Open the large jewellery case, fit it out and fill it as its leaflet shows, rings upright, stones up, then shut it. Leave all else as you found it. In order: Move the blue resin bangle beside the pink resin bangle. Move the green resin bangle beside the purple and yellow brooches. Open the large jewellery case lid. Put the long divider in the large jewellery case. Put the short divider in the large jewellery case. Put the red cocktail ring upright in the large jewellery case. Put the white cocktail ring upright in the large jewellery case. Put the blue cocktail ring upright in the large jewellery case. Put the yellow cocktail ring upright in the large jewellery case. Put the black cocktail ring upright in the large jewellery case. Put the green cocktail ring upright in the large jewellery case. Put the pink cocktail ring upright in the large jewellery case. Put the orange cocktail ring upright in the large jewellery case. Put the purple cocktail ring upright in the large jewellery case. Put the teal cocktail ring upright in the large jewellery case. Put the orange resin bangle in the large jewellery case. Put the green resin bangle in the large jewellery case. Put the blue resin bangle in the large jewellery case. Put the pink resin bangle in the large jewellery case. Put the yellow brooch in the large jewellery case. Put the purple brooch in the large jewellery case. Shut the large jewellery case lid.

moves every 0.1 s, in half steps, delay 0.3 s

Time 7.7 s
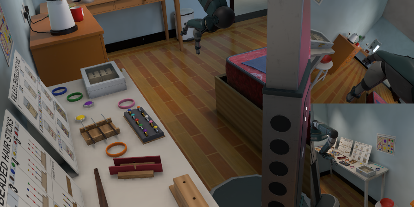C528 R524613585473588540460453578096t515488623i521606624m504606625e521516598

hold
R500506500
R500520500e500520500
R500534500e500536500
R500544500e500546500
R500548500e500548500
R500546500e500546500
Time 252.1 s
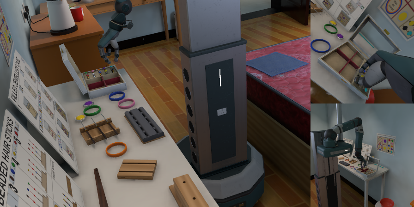C528 R437628599506600502406507467005t515531624i516558624m506543574e459485614

B433500502
Rt500495502m500500501 B430500503
B429500503
B429500503
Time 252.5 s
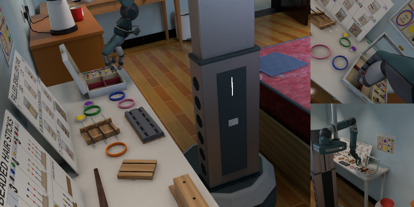C528 R445628573506600502406507466000t515535623i516557624m506543574e467485589

B430500502
B431500502
B434500502
B438500502
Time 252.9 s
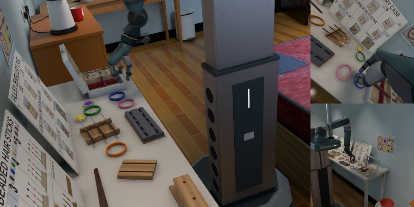C528 R456628543506600502406507465007t515531625i515562625m506543574e477485559

B442500502
B448500502
B453500502
B460500502
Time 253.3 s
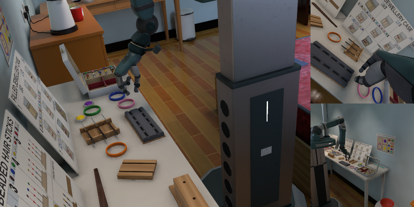C528 R465628516506600503407507465007t515531625i515562625m506543574e487485531

B467500501
B475500501
B483500500
B491500500
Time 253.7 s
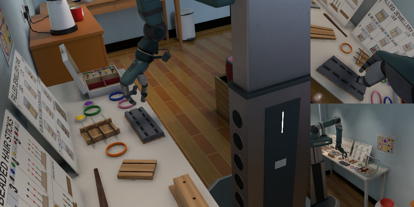C528 R472628497506600503407507465007t515531625i515562625m506543574e494485511

hold
hold
hold
hold
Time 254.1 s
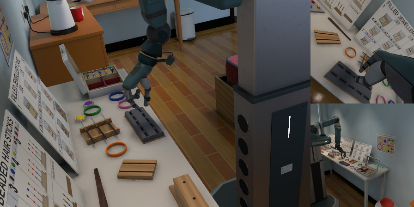C528 R474628491506600503407507464007t515531625i515562625m506543574e496485503

hold
R491504484499496503500
R478510466499494503500
R467516444498490505500
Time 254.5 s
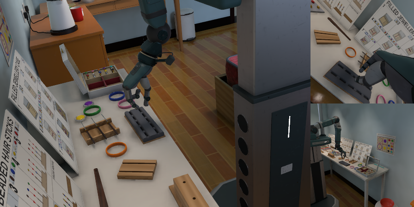C528 R474628491506600502407507464007t515531625i515562625m506543574e496485503

R460520432496488506500
R459520428496488506500
R460518432496490506500
R470514445496492506500
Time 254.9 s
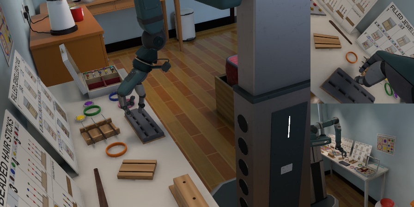C528 R468630482503600502409504459007t515531625i515562625m506543574e497488500

R482510464
R490504480499498503500
hold
hold
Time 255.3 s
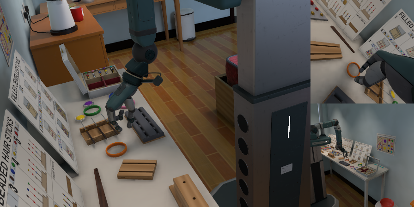C528 R460634469499600500412499453007t515531625i515562625m506543574e498494494

hold
R502518499
R500538500
R500550500
R500550500
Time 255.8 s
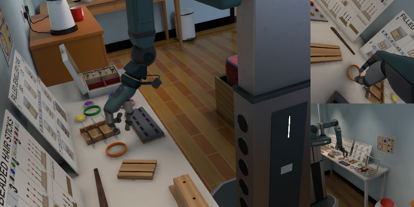C528 R460634468499600499412499453007t515531625i515562625m506543574e498496493

R500542500
R500530500
R501516502
hold
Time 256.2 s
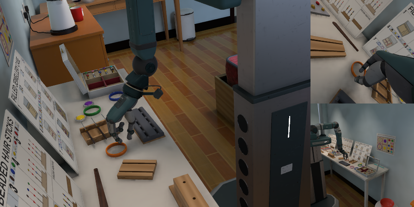C528 R460644468499600499412499453007t515531625i515562625m506543574e497505492

hold
Rt499500500
Rt499506500i500497501
hold
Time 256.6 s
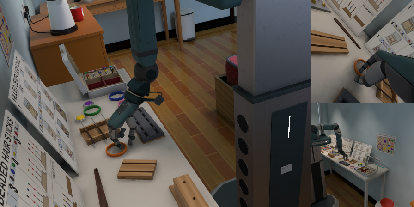C528 R460648468499600499412499453006t516531625i515562625m506543574e497509492

Rt500506500i501495500
Rt500506500i501493500
Rt500506500i501493500
Rt500507499i501494499
Ri501494498
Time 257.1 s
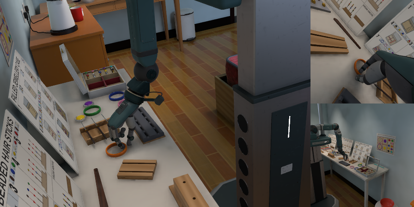C528 R460648468499600499412499453000t515536625i516558626m506543574e497509492

Rt501509497i501491497m500500497
Rt501510496i501491497
Rt501511496m500500497
Rm500500497
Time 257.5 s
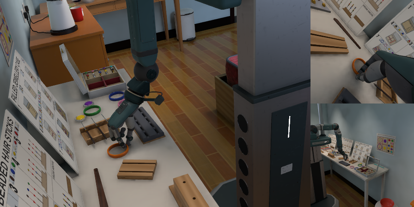C528 R460648468499600499412499453000t515539625i517554626m506543574e497509492

R499500498i502491497m500500497
R499490498
R500476500t502510497m500500497
R500458500
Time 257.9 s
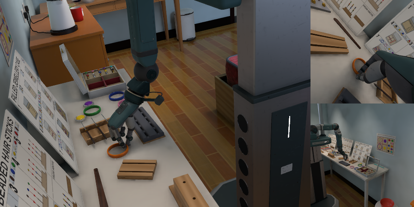C528 R460648468499600499412499453000t515539625i516554626m506544570e497509492

R500444500m500500497
R500448500
R500460500m500500497
R500478500
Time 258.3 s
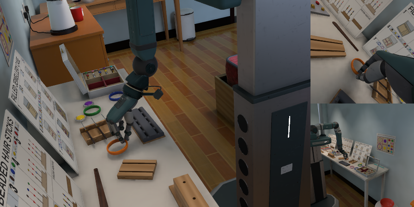C528 R459641467499600499412498453000t515540625i517554626m506544567e497504492

hold
Rm500501499
hold
R500500504
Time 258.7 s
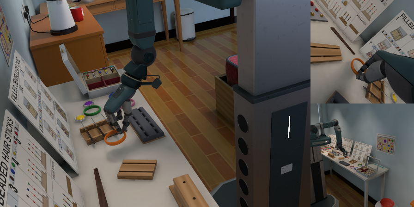C528 R459634468499600499412498453000t515540625i517554626m506544564e498496493

R497496525500506500500
R496494549500510500500
R494490578501516497500
R491488596501520497500
R490488605501524497500t503509497
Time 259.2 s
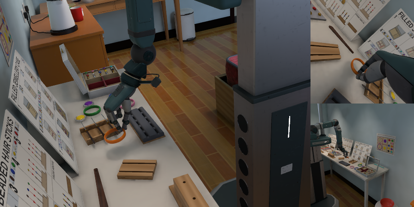C528 R459634471499600499411499455000t515540625i517554626m506545563e498495494

R492488609501524497500
R490486610501524497500
R488488610501526497500
R489490614501526497500
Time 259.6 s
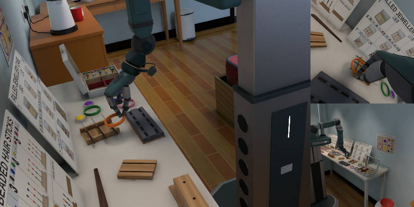C528 R458632491501600500405501470000t515540625i517554626m506545563e494492505

R489490614501526497500
R491490613501526497500
R489492614501526497500
R489492612501526497500
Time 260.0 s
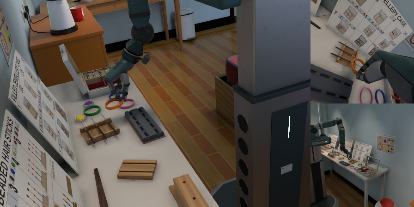C528 R455629515502600500401502488000t515540625i517554626m506545563e491488521

R489494614501526497500
R491494613501526497500
R491496613501524497500
R490496611501524497500
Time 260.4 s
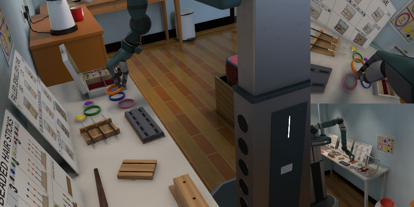C528 R453627538505600499400505508000t515540625i517554626m506545563e491486537

R491498613499524498500
R491498613499524498500
R492498611499522498500
R492500611501520497500t504510497
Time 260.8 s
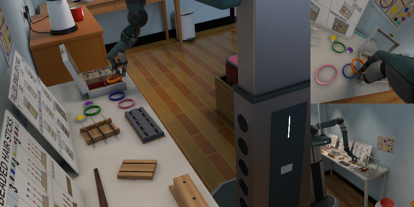C528 R451627562506600498404507527000t515540625i517554626m506545563e493486552

R491502613501520497500
R491502613499520498500
R493502613499518498500
R492504611499516498500
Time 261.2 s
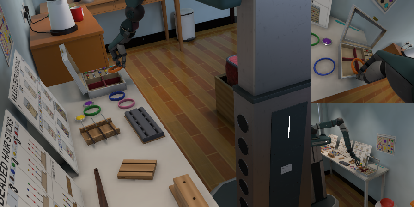C528 R449627585508600496410509542000t516540625i517554626m506545563e497488565

R492506611499516498500
R492506611499516496500
R492506611499516498500
R493506608499514498500
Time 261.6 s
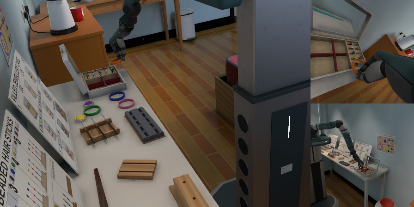C528 R447627609509599494417511554000t516540625i517554626m506545563e501493577

R492506600499512498500
R494504578500510500500
R497502553500506500500
R500500528
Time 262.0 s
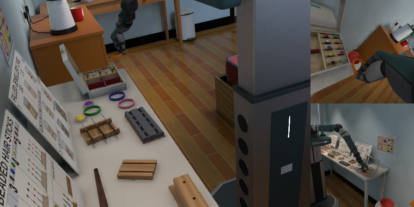C528 R445629632511599491423514563000t516540625i517554626m506545563e506503586

hold
hold
hold
B499500498
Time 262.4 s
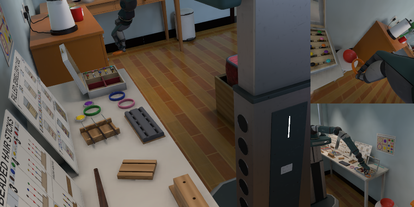C528 R444630642511599490426515566000t516540625i517554626m506545563e508510589

B497500490
B494500478
R503498501 B491500465
R503498503500502500500 B487501455
B485501446
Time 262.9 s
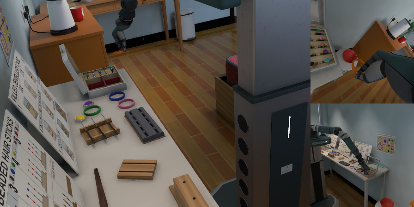C528 R446630643511599490427514566000t516540625i517554626m506545563e509510590

Rt502509497 B482501438
R500500500 B481501432
B479501427
B479502423
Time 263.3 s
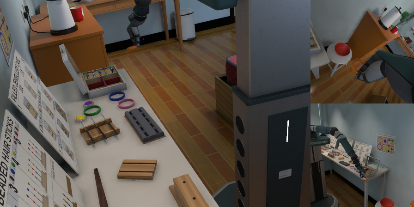C528 R465629654509599489436515576000t516540625i517554626m506545563e521510593

R502500499 B478502422
B478502424
B479502427
B481501430
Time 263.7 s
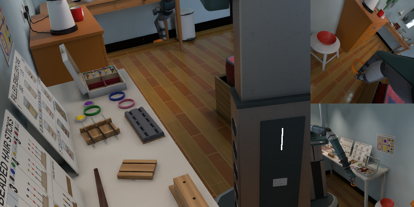C528 R499630667507599487454515588000t516540625i517554626m506545563e541510595

B482501437
B484501443
B486501451
R498500501 B489501461
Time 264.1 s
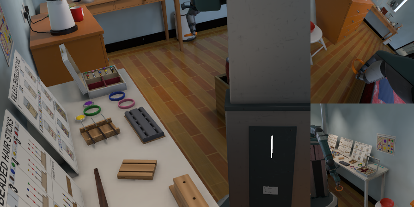C528 R537629671504599486475514596000t516540625i517554626m506545563e561510592

R498500501 B493501473
B496501485
R498500501 B498500496
B497500508
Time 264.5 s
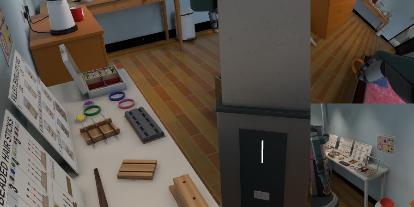C528 R562629670501599486490514598000t516540625i517554626m506545563e574510588

B493500521
R497498499 B488500533
R497498497 B484500545
B481499555
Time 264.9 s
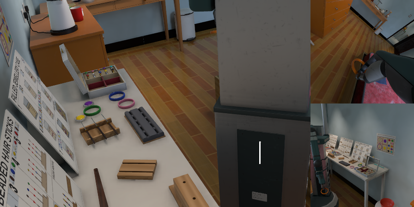C528 R564630669501599486492514599000t516540625i517554626m506545563e575510587

R499500498 B478499564
R497498499500498500500 B476499570
B474498575
B472498580
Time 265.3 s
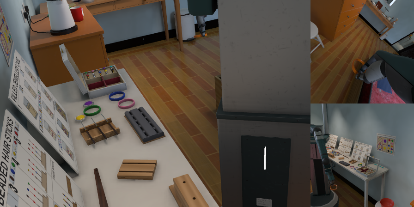C528 R539630660503599486480515597000t516540625i517554626m506545563e560510580

B471498580
B472498580
B473498577
B475498572
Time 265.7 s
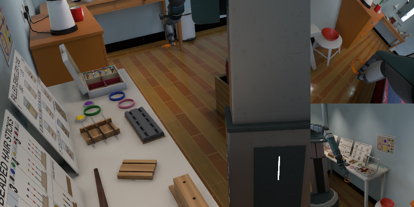C528 R499629637506599487459515590000t516540625i517554626m506545563e537510563

B477498565
B480499557
B484499545
R501502502 B487499535
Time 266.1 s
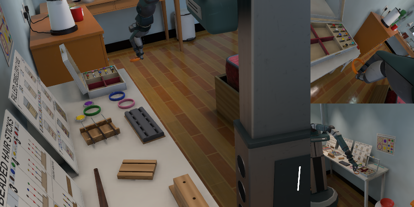C528 R464629605509599489440515578000t516540625i517554626m506545563e518510542

R501502504 B491499523
B496499511
R503500503
hold
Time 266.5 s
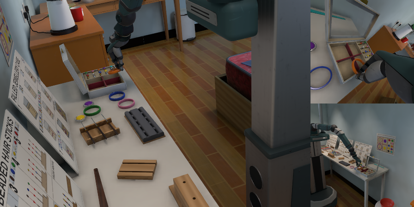C528 R446629580511599490429515569000t516540625i517554626m506545563e508510526

R500500500
hold
hold
hold
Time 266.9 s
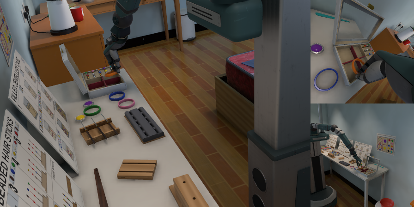C528 R444630577511599490427515567000t516540625i517554626m506545563e507510523

R502518499500500500500 B500500500
R503534497
R503538497
R500532500
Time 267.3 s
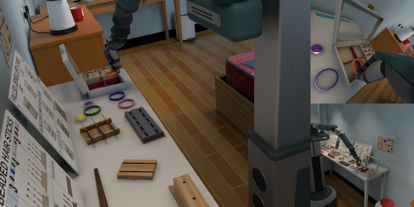C528 R444630577511599490427515567000t516540625i517554626m506545563e507510523

R501526502
R501524502
R499522503
R498522501
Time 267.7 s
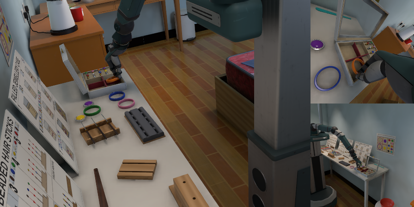C528 R445637577511599490427515567000t516540625i517554626m506545563e507517523

R498520501
R500518500
R502512499
R500504500
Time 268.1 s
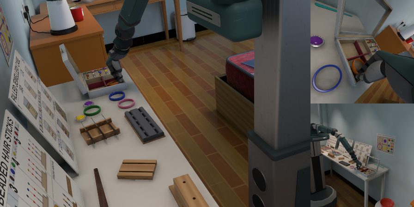C528 R444642577511599490428515567000t516540625i517554626m506545563e508523523

hold
hold
Rt500505499i500495499
R499498503t499500500i500499500
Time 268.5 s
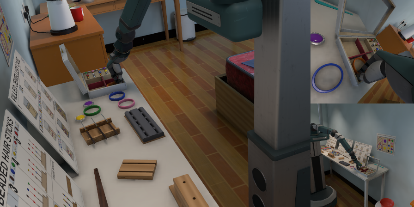C528 R444644577511599490427515567000t516539625i517554626m506545563e508527522

R499494503t500498500i500502500
R498488501t501496500i500504500
R500474500i500507500
R502462499i499508501
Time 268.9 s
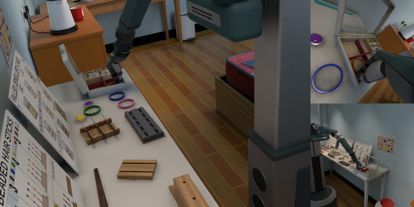C528 R444644577511599490427515567000t515538625i517554626m506545563e508527522

R502460499i499506500
R502466499t499500499i499504499m500499504
R502480499m500499507
Ri499502498m500498507
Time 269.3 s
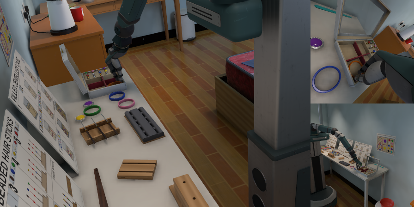C528 R444638577511599490427514567001t516535625i517556627m506545563e508521523

Rt499500500m500500504
Rm500501503
R499500496t500496500i500504500m500500502
R494498479501498502500m500500502
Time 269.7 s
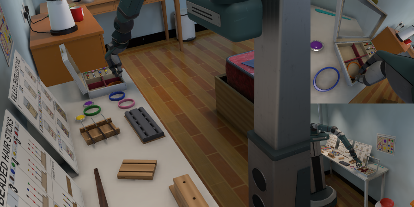C528 R444635577511599490427514567001t515535624i516558625m506543570e507515523

R487494458503494503500t500497500m500500502
R482492434504490505500m500500502
R478494416505486507500i499501500
R474494407507484508500
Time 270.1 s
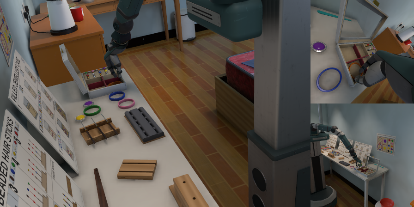C528 R443634574510599491427513566006t515532624i516561625m506543573e507514523

R470496404506484509500
R470498402505484507500
R470502404505482507500
R468504409503484507500
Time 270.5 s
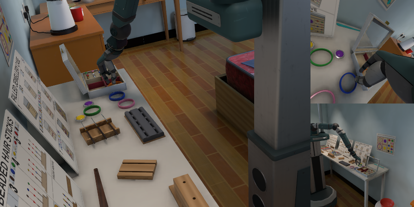C528 R438633557505600497419506559007t515531624i515562625m506543574e502506517

R471508417502486506500
R478508433501488504500
R486506454501492502500
R490502476
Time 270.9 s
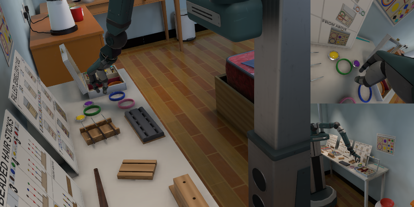C528 R431633537500600500413500548007t515531624i515562625m506543574e496503507

hold
R499500498500500500500
hold
R500502500
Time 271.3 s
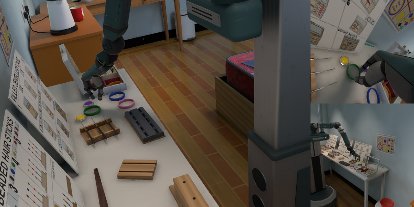C528 R429634529499600500410499544007t515531624i515562625m506543574e493504502

R500518500
R499536498
R497548499
R497550499
R500542500
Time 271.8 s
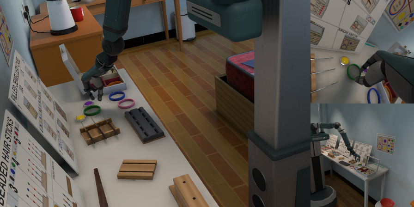C528 R429636529499600500410499544007t515531624i515562625m506543574e493505502

R502530499
R500516500
hold
hold
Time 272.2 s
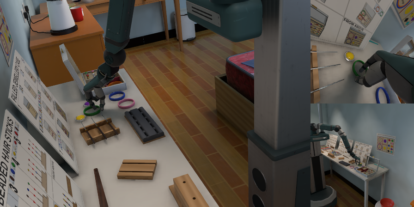C528 R428646529499600500410499544007t515531624i515562625m506543574e493516502

Rt500506500i500496501
hold
Ri500495500
Rt500506500i501492500
